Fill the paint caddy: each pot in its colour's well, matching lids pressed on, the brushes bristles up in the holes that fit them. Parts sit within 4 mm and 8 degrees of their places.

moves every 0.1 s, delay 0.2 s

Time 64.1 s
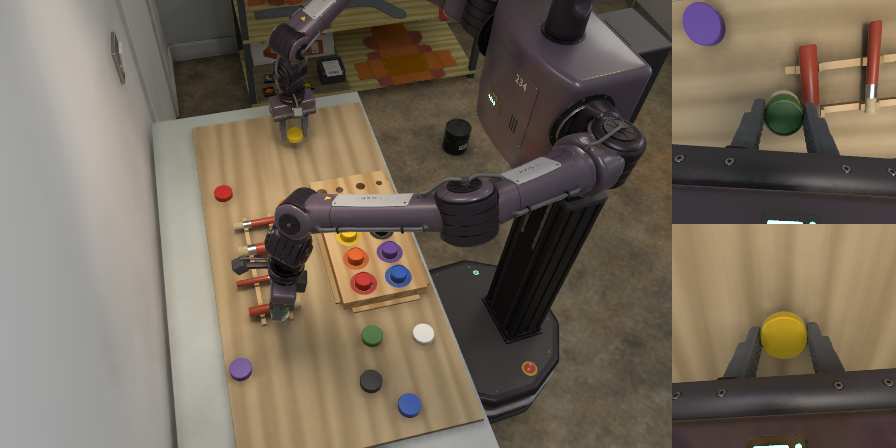C552 R470790548500600500405500469044e522687590 L467780411483598499497501600037e549686398

R514494471499501500500 L523494546500501499500
R510496480 L522494546
R507498488 L523495546500501500500
R504498491 L523496547
R503498494 L523498546501501500500
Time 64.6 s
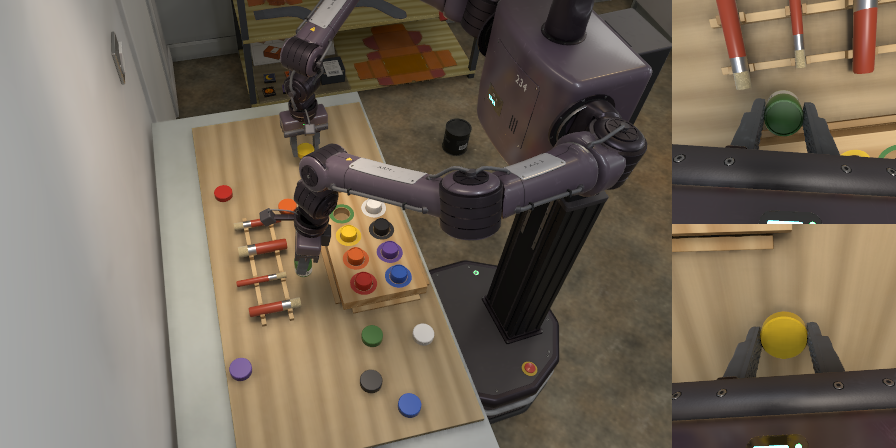C552 R478786529500600500404500471044e518686584 L480775439483599499499500600037e549682399

R502498497 L523499545
L523500545500501500500
L523502546
L522504544500502500500
L520506539
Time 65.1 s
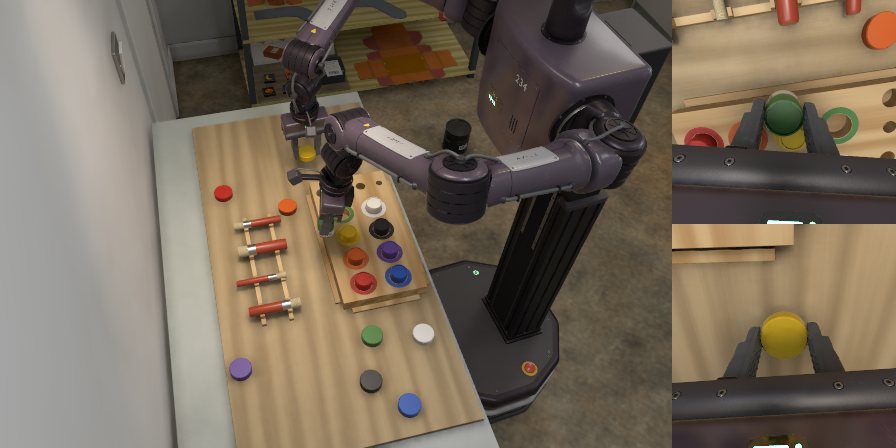C552 R479786527500600499404500471044e517686583 L492775464483599500501500600037e546682407

L516508532
L512510523
L508511513
L504511504
L502509500
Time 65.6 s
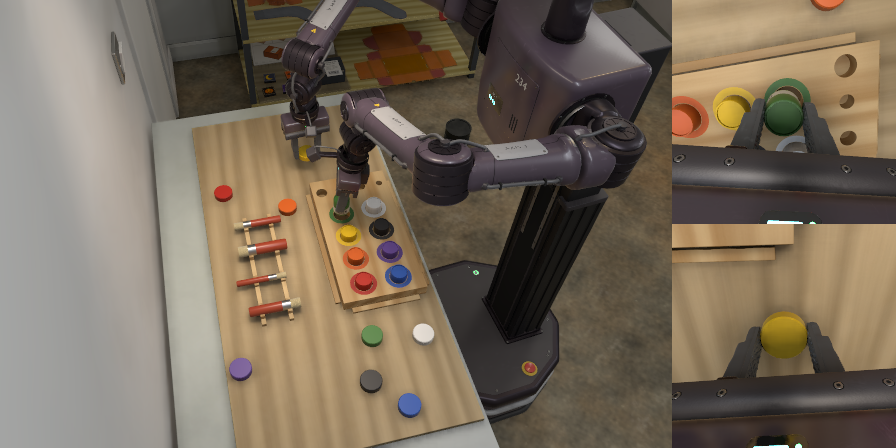C552 R479786527500600499404500471044e517686583 L500780482483599500502500600037e541686419

R502499499
hold
hold
hold
L501499499
L500499499
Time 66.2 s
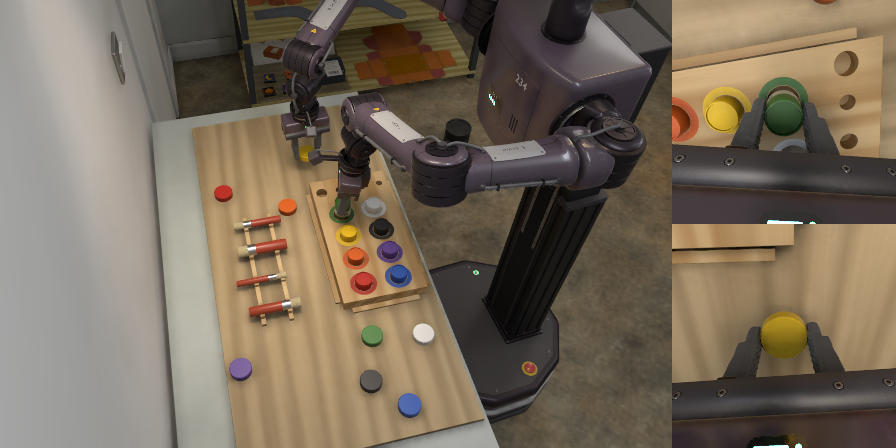C552 R479786527500600499404500471044e517686583 L500783483483599500502500600037e541688420

L499499499
L499499499
hold
hold
hold
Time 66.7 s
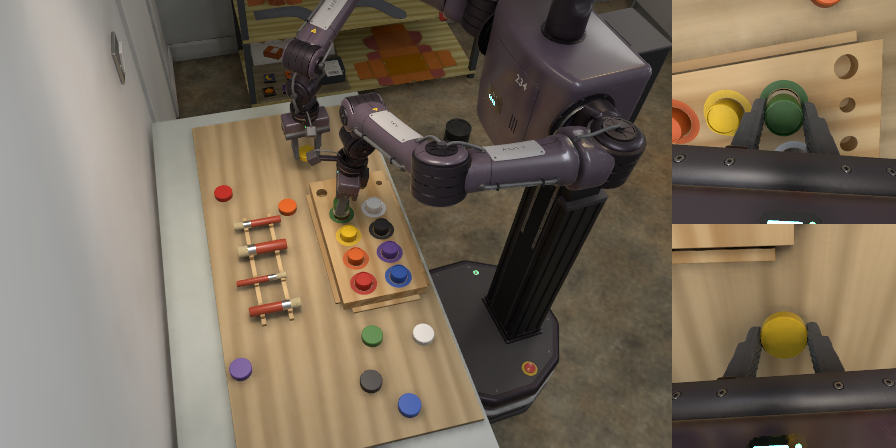C552 R479786527500600499404500471044e517686583 L499783483483599500502500600037e541688420

L503500500
L503501500
L503504500
L502507499
L501511499
L501513500e499505505
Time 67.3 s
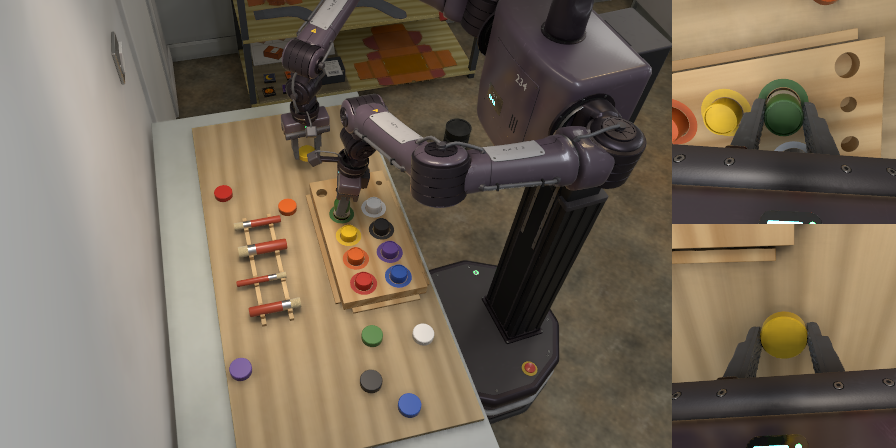C552 R479786527500600499404500471044e517686583 L500784483483599500502500600037e541689420

L501510500
L501506499500500500511
L502502499
hold
hold
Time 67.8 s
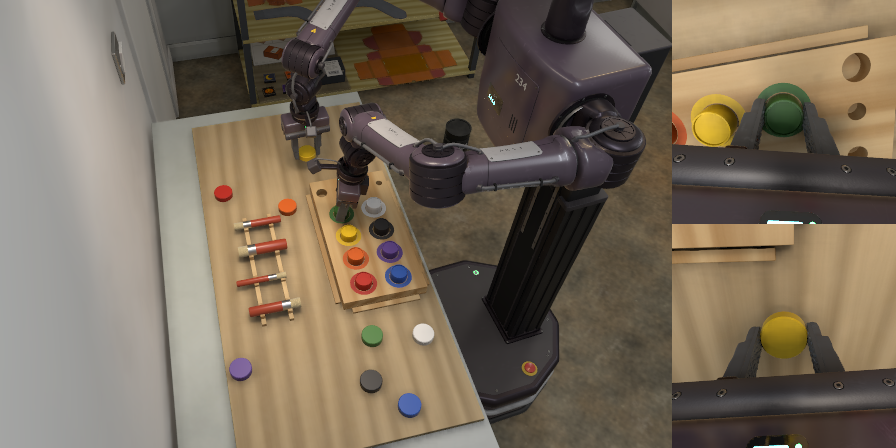C552 R479786527500600499404500471044e517686583 L500790483483599500502500600037e541691422

hold
hold
L501498499
L501491499
L502484499
L502482496
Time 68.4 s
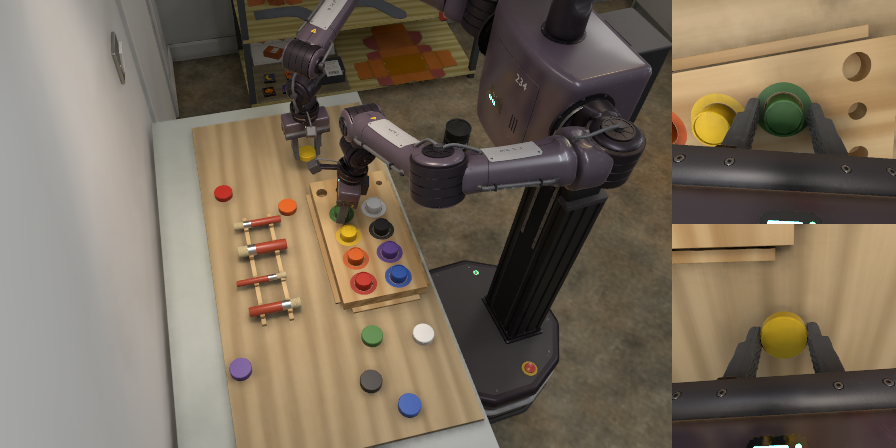C552 R479786527500600499404500471044e517686583 L500790483483599500502500600048e541691422

R502499498 L503485490
R504498491 L504488481500501499500
R508496483 L505491472
R513494472 L506494461500501498500
R517493462501501500500 L508496452500501497514
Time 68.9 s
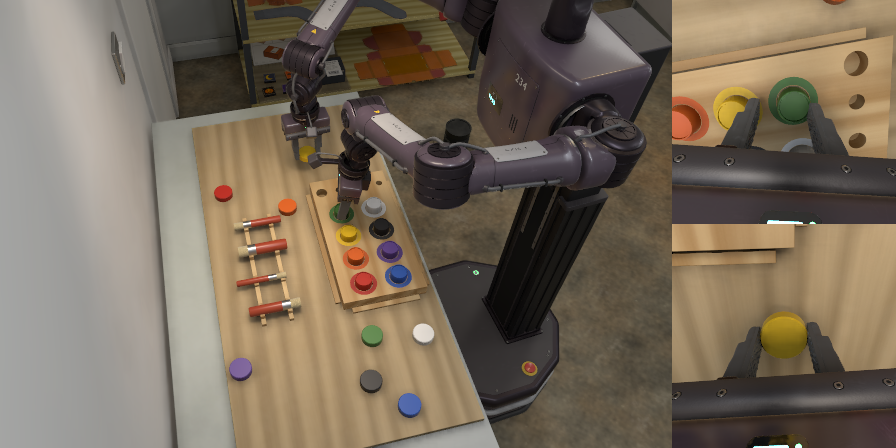C552 R479786527500600499404500471044e517686582 L500782480483599500503500600048e542687416

R520493455e484497468 L509497448500501497500
R522493451500501500500e485497467 L508499448500501498500
R522492450499502500500e486498464 L508500448500501498500
R523493450 L509501448500501497500
R523494450500501500500e489497457 L509501449500501497500
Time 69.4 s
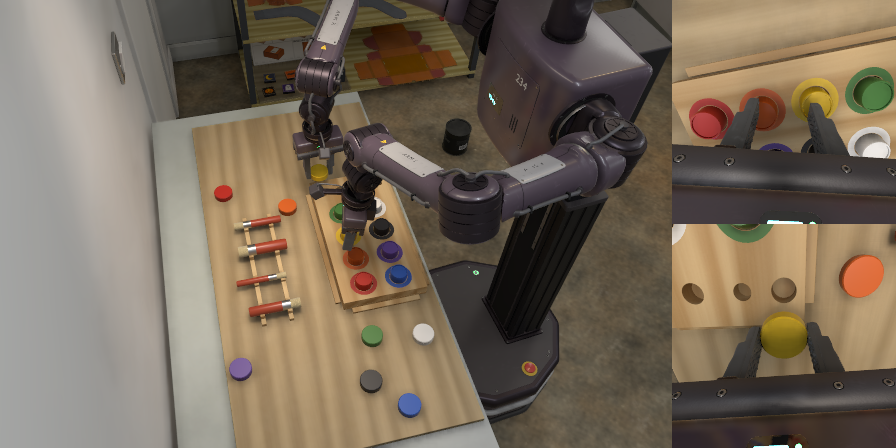C552 R488782505500600500404500472044e510685569 L504780454488599501505500600056e551683396

R523495450500502500500e492493453 L509503448499501498500
R521495452e495495455 L508502447499501498500
R519497456500501500500e498499456 L508503447500501497500
R516501465 L508504448500501497500
R512504475499501500500 L508504450499501498500e519497486
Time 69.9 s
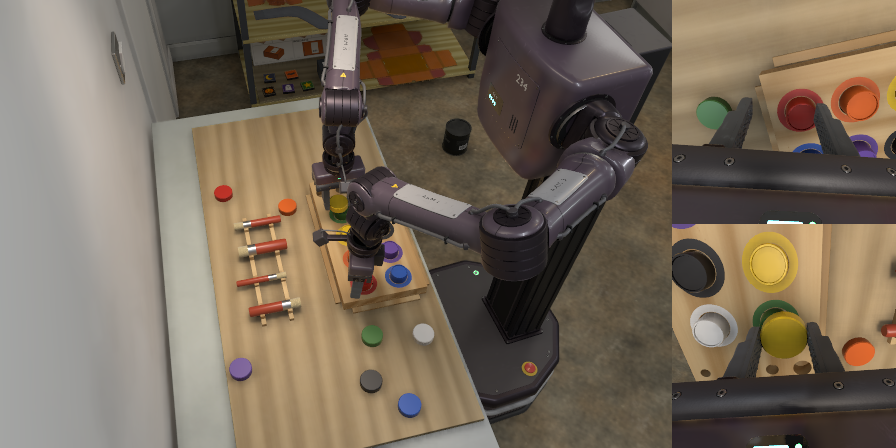C552 R498780480500600500403500475044e505683546 L508781428492600500507500600062e564682380

R507509488 L508505450499501498500
R502511498 L508505451500501497500
R500507501 L508506452499501497500
L507507455499501498500
R501499501 L506508463
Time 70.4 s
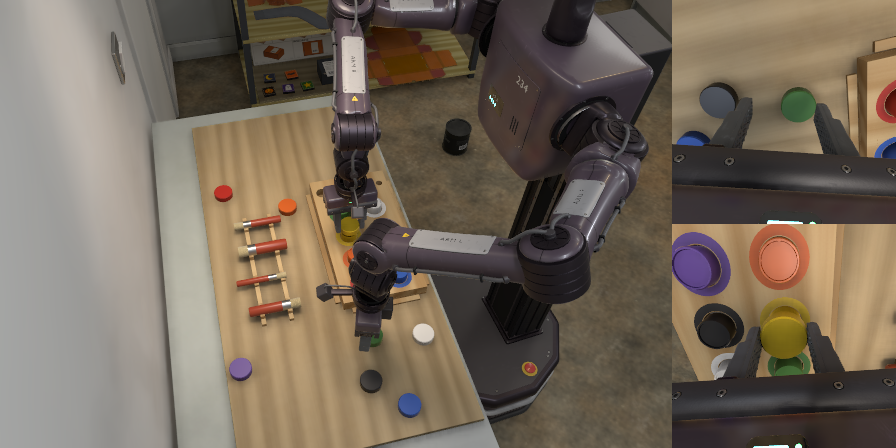C552 R505783465500600499403500477044e505686535 L512784399497600501509500600062e576682371

L505507473499501499500
L503509486
L501510496
hold
L501501501
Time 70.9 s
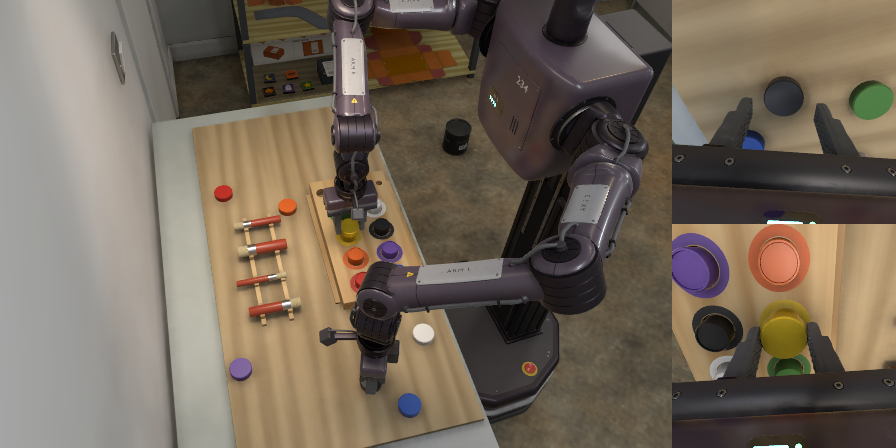C552 R505784465500600499403500477044e505686534 L514789378500600500511500599062e579684369

L501499501
hold
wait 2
R500500502 L501499503
R500500503 L501498504
R500500503
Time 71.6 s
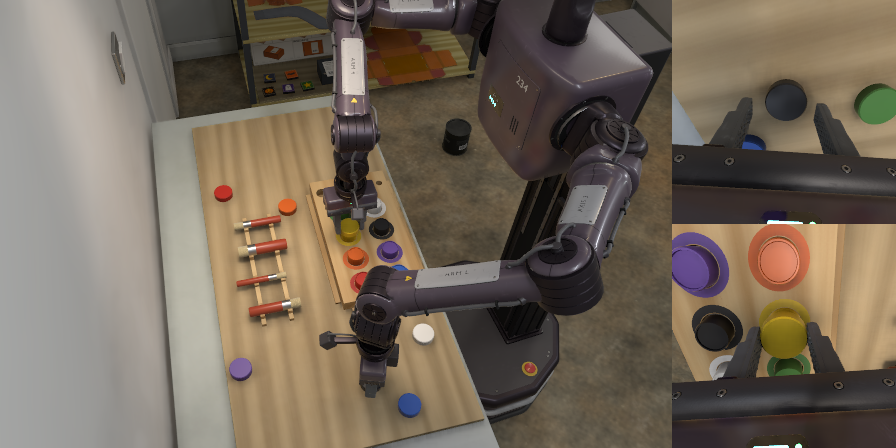C552 R505784465500600499403500477044e505686534 L514791378500600500511500599062e579685369

hold
hold
R501500502
R501502502
R501505502
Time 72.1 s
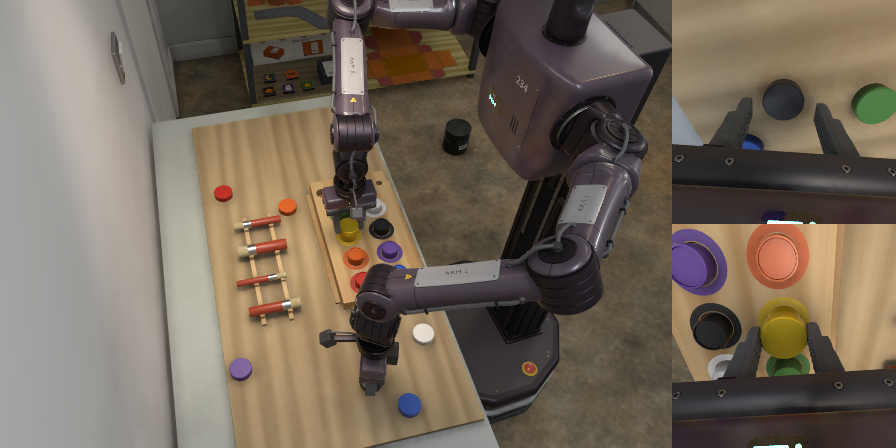C552 R504784466500600499403500477044e505686535 L514791378500600500511500599062e579685369

R501507501
R501507501
R501506501500500500512
hold
hold
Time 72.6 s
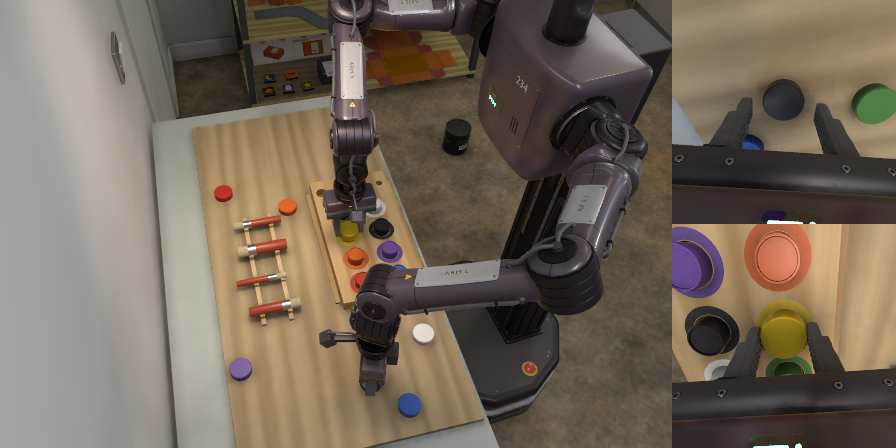C552 R504787466500600499403500477044e505688535 L514791378500600500511500599062e579685369

hold
L500501501
R501494501 L501507501
R501488502 L502513501
R500487502 L501514500
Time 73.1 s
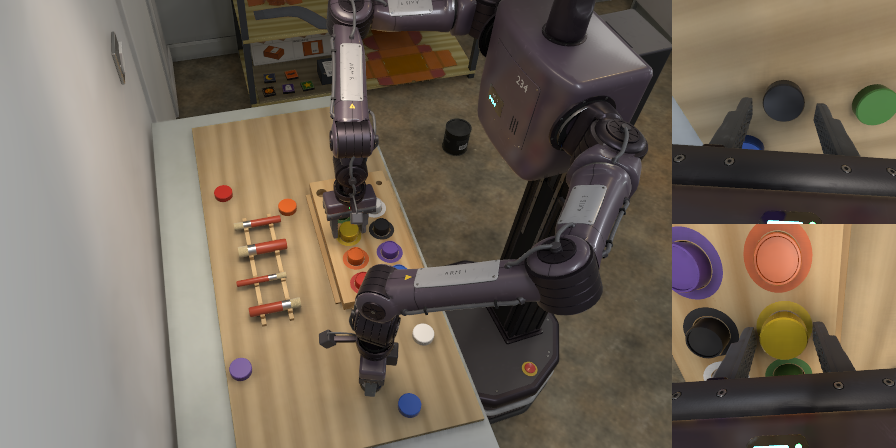C552 R505788466500600499403500477056e505688534 L514792378500600500511500599062e579685369

R500490501 L500511501
L501505501
R501498501
L501499501
R501499501500500500474 L501499502500500500460
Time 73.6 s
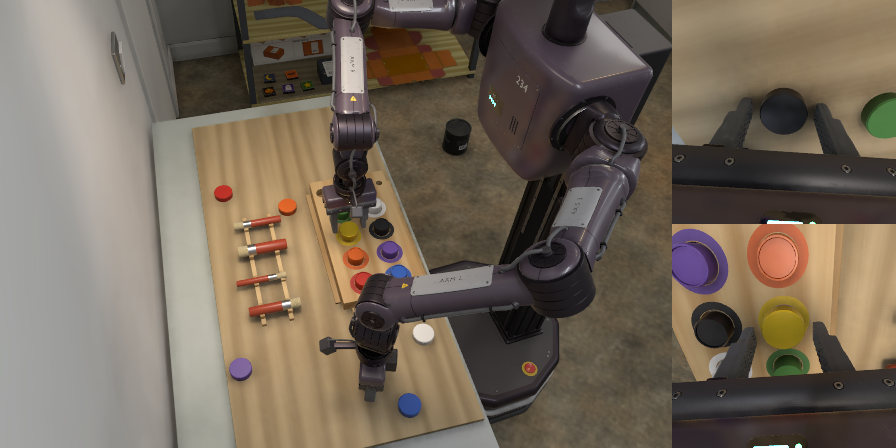C552 R504783466500600499403500477056e505686535 L514798378500600500511500599062e577688370

L501499501500500500460
L501499501500500500460
hold
hold
L501499501500500500460
L501499501500500500490
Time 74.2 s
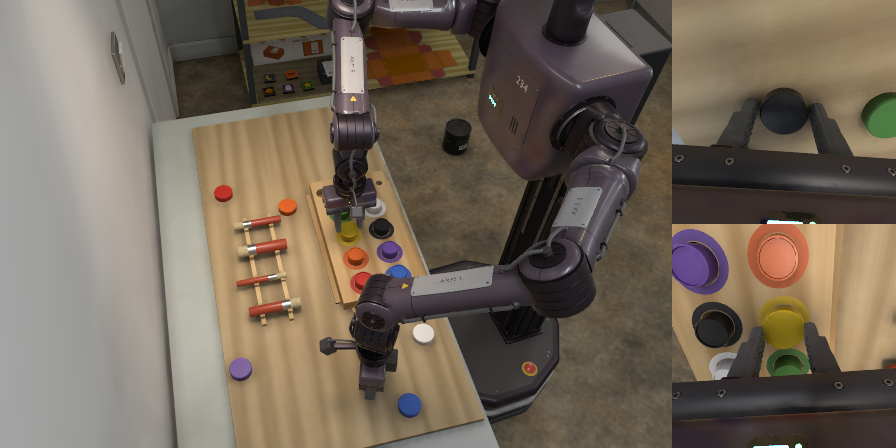C552 R504783466500600499403500477039e505686535 L514798378500600500511500599053e577688370

L501499501500500500490
L501499501500500500490
R501502502
R501506502
R501510501
R501512501
R501517501
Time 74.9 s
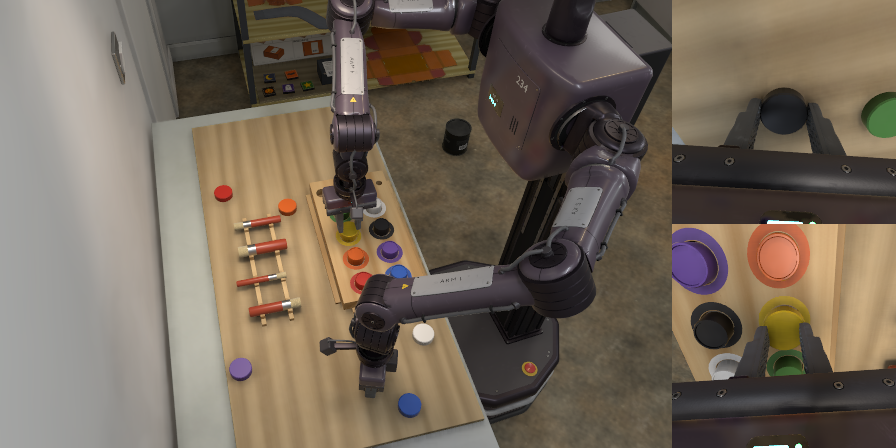C552 R504784466500600499403500477030e505687535 L515798378500600500511500599044e577688370

R501521501
R501521501
hold
L498500500
hold
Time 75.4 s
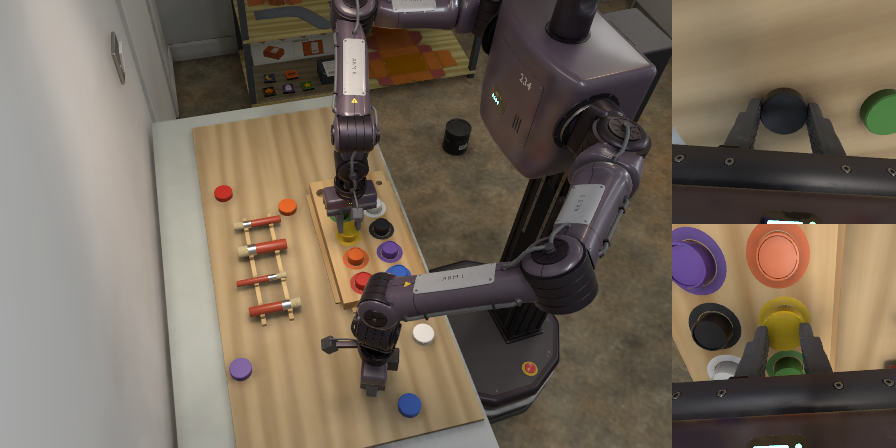C552 R504785466500600499403499477030e505687534 L515797379500600500511500599044e577688370

hold
hold
L498500499
hold
hold
L499500500
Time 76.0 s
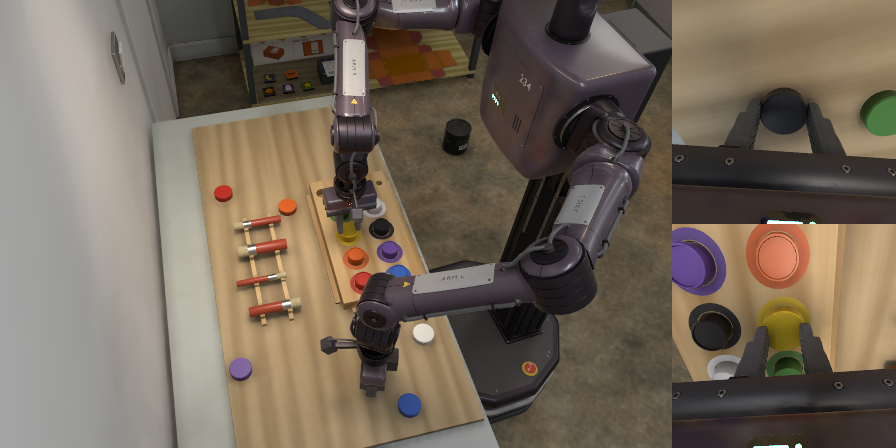C552 R504785466500600500403500477030e505687534 L515797378500600500511500599044e576688370

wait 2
R501512501e500503499 L499493501
R501503501e500499501 L499486502
R499494502499501500500e500496504 L500484509500499500500e501490500
R495487504498503500500e500492507 L503484519
R487487509498505500500e499494513 L505482531
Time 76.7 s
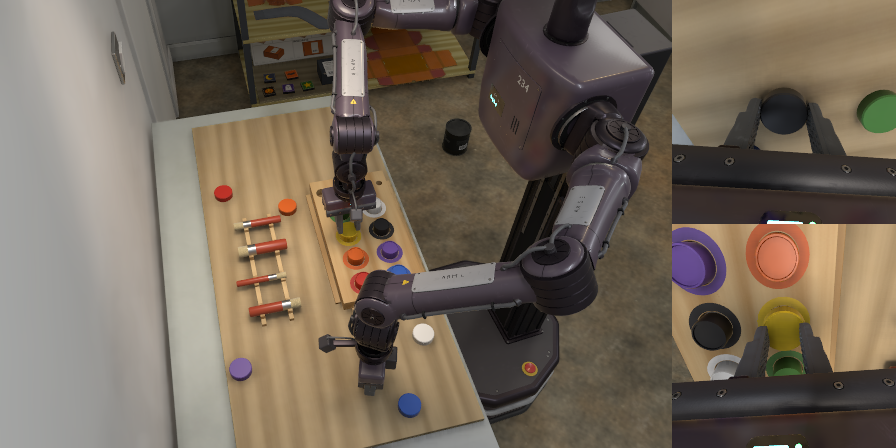C552 R504784466501600500403501477030e505686534 L514794378500600500510500599044e577687370

R478492515497508500500e499500517 L507484540
R466496519496512500500e500501519 L505485546500499500500
R457499522496515500531 L505487550500498500500
R452501523496517500500 L505489551
R451501523495517500500 L505489550500499499500e480495513
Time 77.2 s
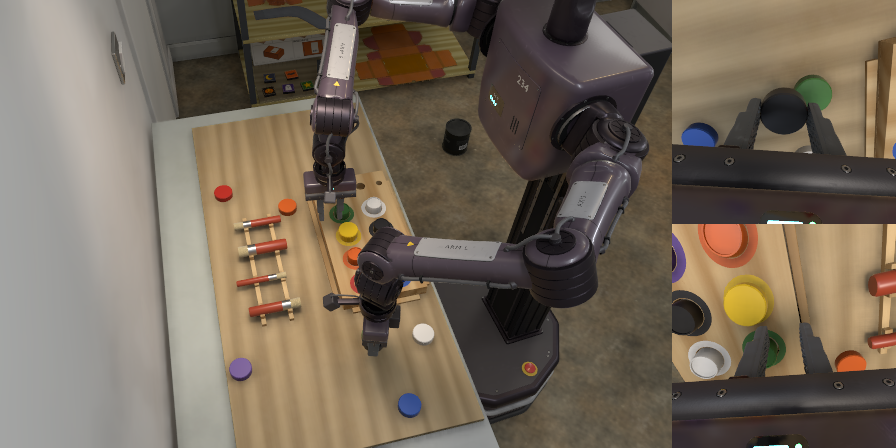C552 R491780473501600495400500493030e505684543 L516786398500600500509500600044e577682370

R452502524495517501500 L506491550500499499500e477497516
R451503524495517502500 L507492551500499500500e477498518
R452504524495517501500 L507493552500499500500
R451503524495517502500 L506493552500499500500
R450505524496517502500 L506495551500499500500
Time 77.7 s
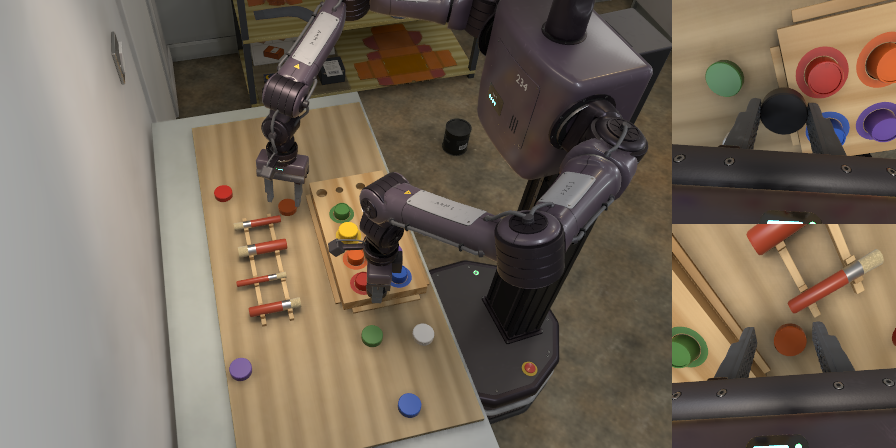C552 R464782485497599486403500525061e506687552 L519781426501600500507500600044e567681377

R451506523496517502500 L505496551501498500500
R453506522496516503500 L506497551e475495533
R456507522497516503500 L507498550500499500500e475490538
R464508518497513503500 L506500546e478497537
R473508513498510503500 L505503539500499500500e483504531
